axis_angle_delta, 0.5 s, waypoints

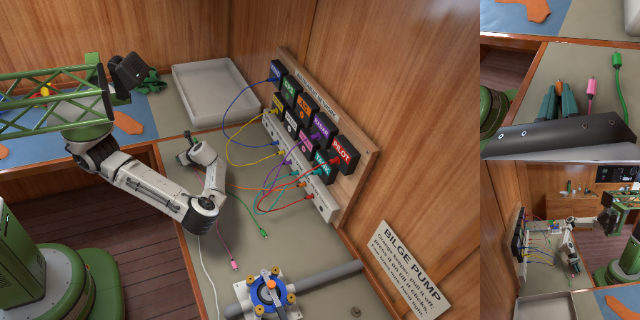R 616 208 819, -30 68 -67, 92 40 0, 14. Base. Camera 453 -827 1865, 28 64 -71, 94 -34 5

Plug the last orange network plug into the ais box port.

position: 8.6 -7.2 15.7; rotation: 0.00 -0.01 -1.00 32.6; gripper: 0.0
